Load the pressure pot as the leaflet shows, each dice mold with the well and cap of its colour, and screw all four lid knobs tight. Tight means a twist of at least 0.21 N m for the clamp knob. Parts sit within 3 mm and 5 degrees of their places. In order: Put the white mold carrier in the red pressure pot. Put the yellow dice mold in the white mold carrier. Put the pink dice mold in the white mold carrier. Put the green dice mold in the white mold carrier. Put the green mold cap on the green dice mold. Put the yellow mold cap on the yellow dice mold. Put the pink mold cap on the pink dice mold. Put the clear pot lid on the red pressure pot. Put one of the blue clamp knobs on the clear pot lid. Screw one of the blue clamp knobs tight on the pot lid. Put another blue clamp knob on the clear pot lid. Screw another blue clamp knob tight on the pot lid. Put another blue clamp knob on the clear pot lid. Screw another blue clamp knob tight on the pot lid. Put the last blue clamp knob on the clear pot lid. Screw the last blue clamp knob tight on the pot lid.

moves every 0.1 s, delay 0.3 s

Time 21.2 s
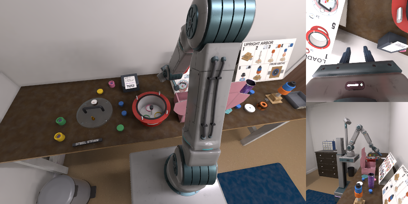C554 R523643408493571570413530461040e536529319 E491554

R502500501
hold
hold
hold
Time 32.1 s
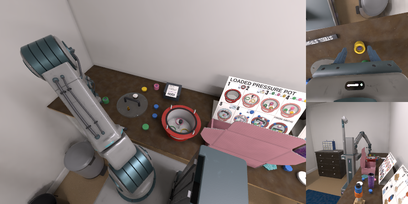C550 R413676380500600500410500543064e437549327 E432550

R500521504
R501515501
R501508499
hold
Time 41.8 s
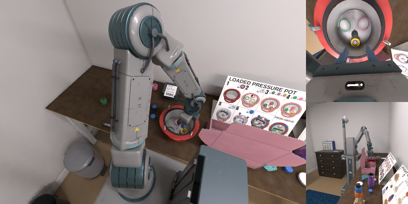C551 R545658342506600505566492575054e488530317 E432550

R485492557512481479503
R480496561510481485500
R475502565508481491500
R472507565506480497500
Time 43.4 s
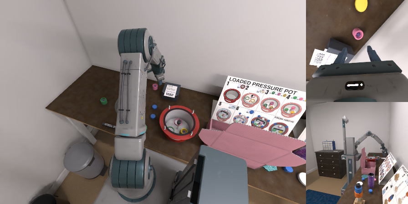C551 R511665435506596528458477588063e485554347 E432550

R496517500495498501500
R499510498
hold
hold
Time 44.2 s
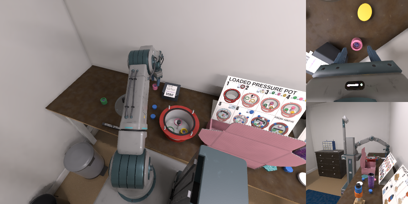C551 R507677441500600500448500586063e487577360 E432550

R498517496
R499520496
R500518497
R500513498
R499507498
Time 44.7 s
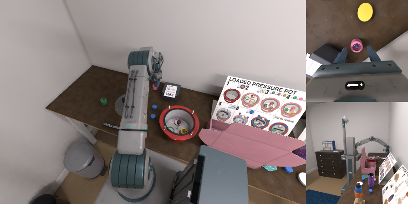C551 R507680441500600500448500586063e487579361 E432550

hold
hold
R500500498500500500460
R500500498500500500460
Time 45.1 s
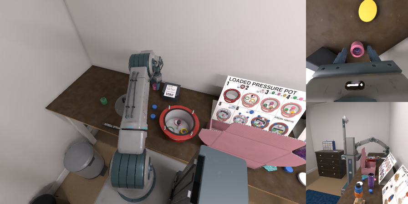C551 R507686440500600500448500586063e487582362 E432550

R500500497500500500460
R500500497500500500490
R500500498500500500490
R500500498500500500490
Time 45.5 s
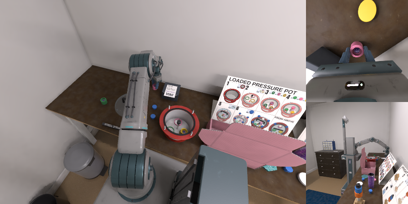C551 R507686441500600500448500586040e487582362 E432550

hold
hold
hold
hold
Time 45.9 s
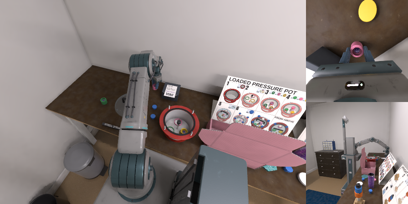C551 R507686440500600500448500586039e487582362 E432550

R499493498
R500484497
R502468493501498500500
R505458486501496500500
R512453472500491500500
R518456457500487499500
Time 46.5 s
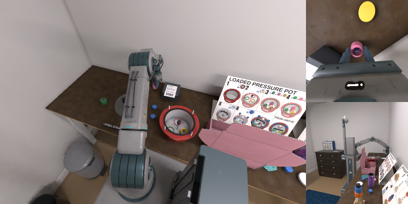C551 R507682440500600500448500585039e487580362 E432550

R523461448500484499500
R525467444500484500500
R527474442499484500500
R527478440499484500500
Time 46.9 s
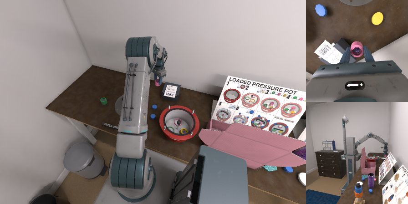C551 R513663427500600501436499577039e488561352 E432550

R527483439499484499500
R528487438500485499500
R528491436500485499500
R527493436499484500500e518486471
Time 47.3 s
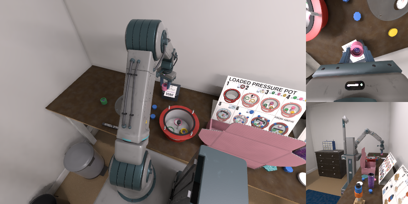C551 R523652403500600501420499560039e494542334 E432550

R525497436499484500500
R523501440500485500500
R518510452500488499500
R512518467499491499500
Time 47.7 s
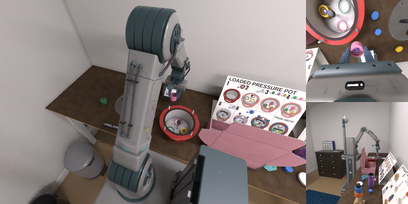C551 R534648376500600500408500540039e498531317 E432550

R506522483
R502519494
R500511498
hold
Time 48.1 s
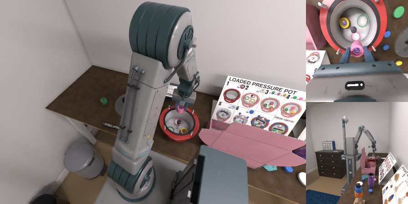C551 R540653359500600500403500525039e502528307 E432550

hold
hold
hold
hold
hold
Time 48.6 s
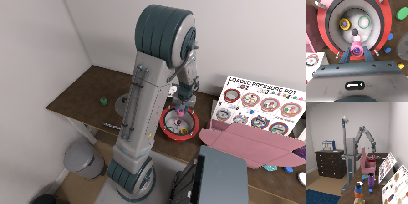C551 R541657358500600500403500525039e504529310 E432550

hold
hold
R500500499
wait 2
R500506499
R501515499
R501529498
R502540498
R501544498
R501540499
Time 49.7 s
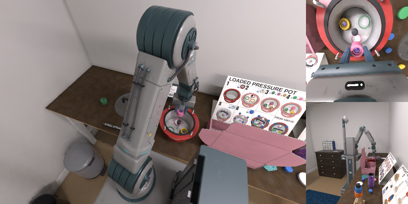C551 R541659358500600500403500525039e505530312 E432550

R500529499
R500518499
R500511499
R500509498
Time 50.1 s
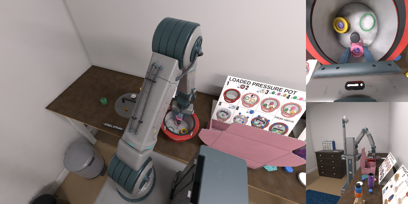C551 R541676358500600499403500525039e513539322 E432550

hold
R499502499
hold
hold
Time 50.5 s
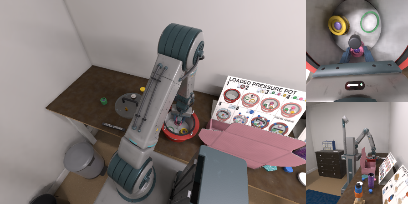C551 R541682358500600500403500525039e516543325 E432550

R500501499500500500515
R500500499
hold
hold
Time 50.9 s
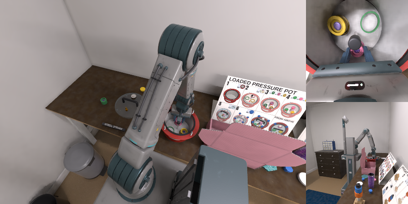C551 R541683358500600500403500525039e516543326 E432550

hold
hold
R499494498
R499484498
R500469499
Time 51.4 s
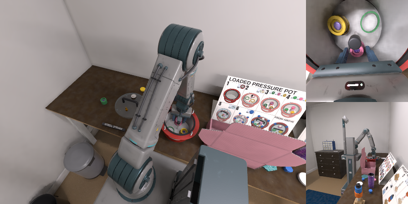C551 R541682358500600500403500525054e516543326 E432550

R500457499501500500500
R498447500502499500500
R495444503504498498500
R484451513512495493500
